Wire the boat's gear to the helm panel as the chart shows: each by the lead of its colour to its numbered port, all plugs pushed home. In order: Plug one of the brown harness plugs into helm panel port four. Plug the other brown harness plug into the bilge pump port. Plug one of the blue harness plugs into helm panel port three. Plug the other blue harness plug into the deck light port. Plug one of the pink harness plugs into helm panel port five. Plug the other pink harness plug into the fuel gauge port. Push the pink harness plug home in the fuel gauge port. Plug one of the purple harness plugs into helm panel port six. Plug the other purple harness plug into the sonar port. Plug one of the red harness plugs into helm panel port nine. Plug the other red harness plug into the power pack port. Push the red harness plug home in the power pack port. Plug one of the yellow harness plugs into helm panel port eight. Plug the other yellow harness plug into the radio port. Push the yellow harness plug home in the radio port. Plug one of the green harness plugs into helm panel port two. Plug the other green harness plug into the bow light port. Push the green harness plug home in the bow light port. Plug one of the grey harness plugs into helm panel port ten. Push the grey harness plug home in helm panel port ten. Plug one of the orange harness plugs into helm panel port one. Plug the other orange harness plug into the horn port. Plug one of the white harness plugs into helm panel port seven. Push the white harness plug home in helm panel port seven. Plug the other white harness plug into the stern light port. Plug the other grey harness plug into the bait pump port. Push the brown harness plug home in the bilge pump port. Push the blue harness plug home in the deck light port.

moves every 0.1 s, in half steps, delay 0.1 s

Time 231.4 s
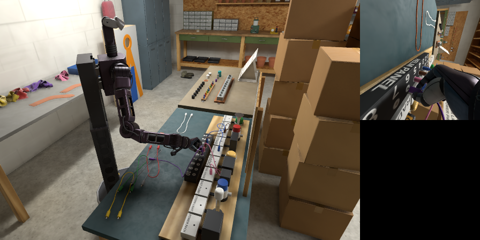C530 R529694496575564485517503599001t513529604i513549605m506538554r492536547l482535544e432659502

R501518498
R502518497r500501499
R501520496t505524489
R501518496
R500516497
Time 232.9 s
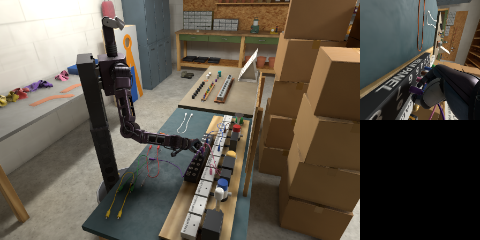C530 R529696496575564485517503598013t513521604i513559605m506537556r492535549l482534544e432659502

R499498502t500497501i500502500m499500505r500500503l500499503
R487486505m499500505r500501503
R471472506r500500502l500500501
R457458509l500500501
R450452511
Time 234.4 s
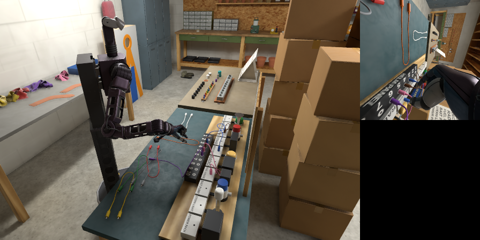C530 R507676502575564485517503598017t512518605i513561605m505536562r492534556l482533550e409657499

B498497500
B490489500
B480477500
B471466500
B464458499
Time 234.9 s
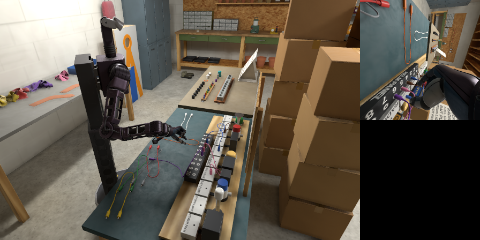C530 R504676493575564485517504598017t512518605i513561605m505536562r492534556l482533550e406657489

B462455499
B463456500
B468462500
B476472500
B487484500
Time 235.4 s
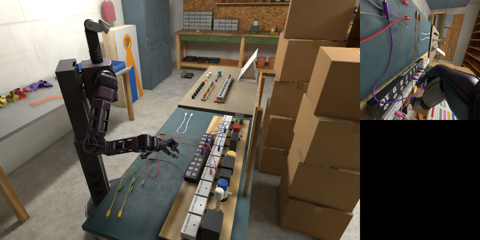C530 R494676466575564485517503598017t512518605i513561605m505536562r492534556l482533550e396657464

hold
hold
hold
hold
hold
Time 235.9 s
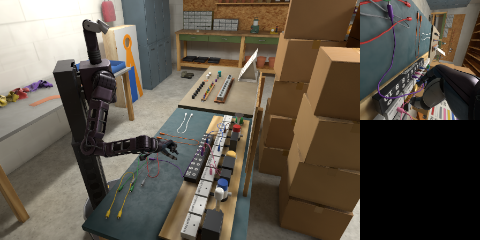C530 R494676466575564485517503598017t512518605i513561605m505536562r492534556l482533550e396657462

hold
hold
hold
R501500506
R506502516505498503500
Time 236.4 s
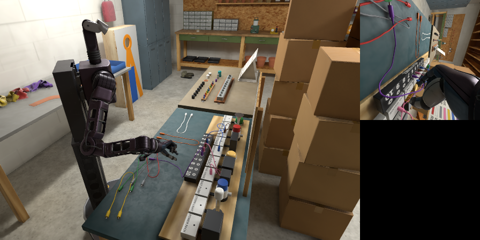C530 R494676466575564485517503598017t512518605i513561605m505536562r492534556l482533550e396657462

R512506538513492509500
R519510563521486515500e535494488
R522512587528482523500e547490482
R517514603532478530500e558486480
R509516612534476542500e570482481
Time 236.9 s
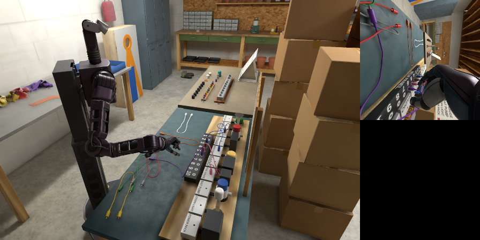C530 R498679483564576507506486599017t512518605i513561605m505536562r492534556l482533550e405656459

R497518611532476552500e576474480
R484520602528478561500e579466478
R471520585522480569500e579458478
R463520562514486574500e575452477
R457518536504492577500e569446478
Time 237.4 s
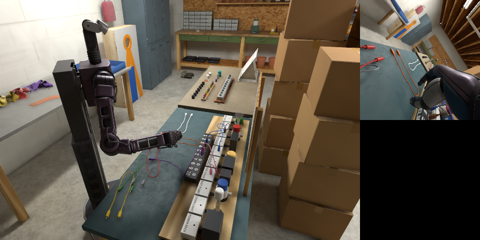C530 R492685507513593533503466594017t513518605i513561605m505536562r492534556l482533550e425647454

R457516509495500575500e561442480
R459512488489506573500e553440481
R464508472486512568500e543442481
R471504462483516559500e532448483
R479500458481518550500e525452486
